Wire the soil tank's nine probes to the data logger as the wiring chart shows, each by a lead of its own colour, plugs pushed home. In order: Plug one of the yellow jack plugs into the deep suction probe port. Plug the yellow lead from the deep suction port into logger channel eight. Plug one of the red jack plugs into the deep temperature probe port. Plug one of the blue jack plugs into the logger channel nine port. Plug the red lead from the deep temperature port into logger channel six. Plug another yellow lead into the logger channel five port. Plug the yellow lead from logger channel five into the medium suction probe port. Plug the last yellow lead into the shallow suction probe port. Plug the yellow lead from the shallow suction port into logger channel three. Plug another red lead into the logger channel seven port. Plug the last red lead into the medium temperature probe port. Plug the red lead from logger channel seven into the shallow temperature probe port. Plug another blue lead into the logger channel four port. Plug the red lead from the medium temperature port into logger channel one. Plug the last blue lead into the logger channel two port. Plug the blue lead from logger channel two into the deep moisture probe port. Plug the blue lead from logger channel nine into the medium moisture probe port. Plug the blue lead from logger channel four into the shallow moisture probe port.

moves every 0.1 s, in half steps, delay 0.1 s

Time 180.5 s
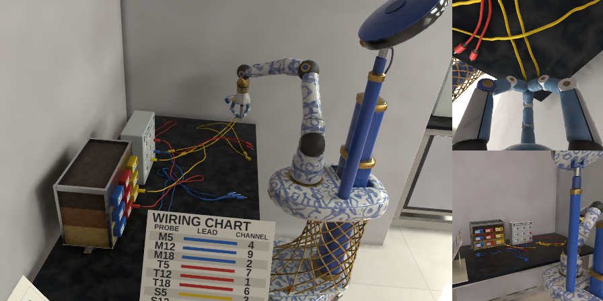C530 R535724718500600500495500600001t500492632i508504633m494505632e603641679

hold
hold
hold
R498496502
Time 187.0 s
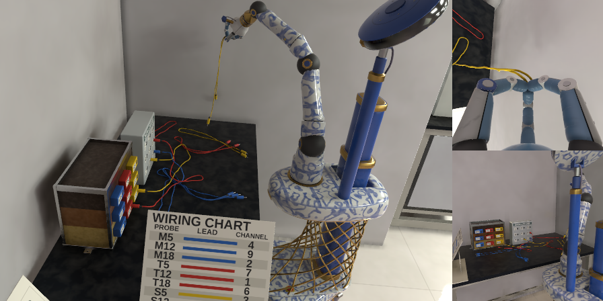C530 R511625734452567557541460582001t500492633i508504633m494505632e596627657

hold
hold
hold
hold
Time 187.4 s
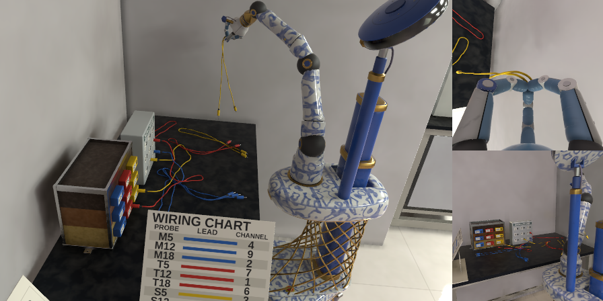C530 R511625734452567557541460582001t500492633i508504633m494505632e596627657

hold
hold
hold
hold
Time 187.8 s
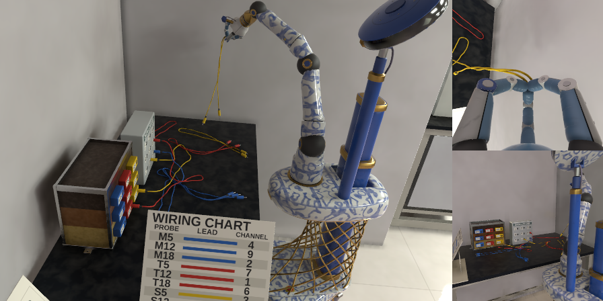C530 R511625734452567557541460582001t500492633i508504633m494505632e596627657

hold
hold
hold
hold
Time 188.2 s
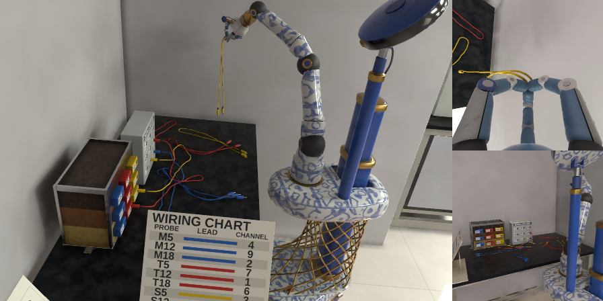C530 R511625734452567557541460582001t500492633i508504633m494505632e596627657

hold
hold
hold
hold
